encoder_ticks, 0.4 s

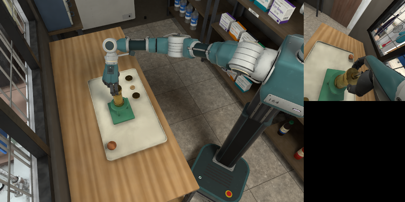R joints -38 59 61 54 97 -88 -88, 204 -695 1008, 0 0 -100, 88 47 0, 51, tips 14 14 124, 24 78 125, 7 81 125, -10 43 56, -22 42 51. Torso joints 846. Base. Camera 713 -160 1861, -50 -31 -81, -52 85 -1
1617,2724,2736,2666,3156,1044,1045,51,14,14,124,24,78,125,7,81,125,-10,43,56,-22,42,51,846,0,0,2048

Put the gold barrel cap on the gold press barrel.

1643,2720,2703,2643,3153,1060,1021,36,17,43,118,23,64,123,6,65,121,-10,43,56,-22,42,51,846,0,0,2048
